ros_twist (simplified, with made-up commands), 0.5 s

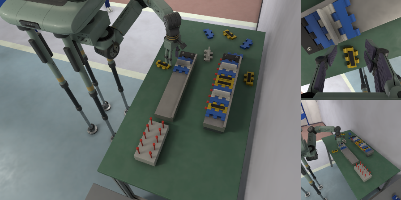R 605 66 112, 0 -1 -100, -38 -93 1, 59. Base. Camera 910 -822 1035, -28 51 -81, 93 37 -9

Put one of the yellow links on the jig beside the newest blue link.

twist: {linear: {x: -0.044, y: 0.040, z: -0.003}, angular: {x: 0.00, y: 0.02, z: 1.52}}
gripper: {position: 0.059}
cmd_vel: {linear: {x: 0.000, y: 0.000}, angular: {z: 0.000}}
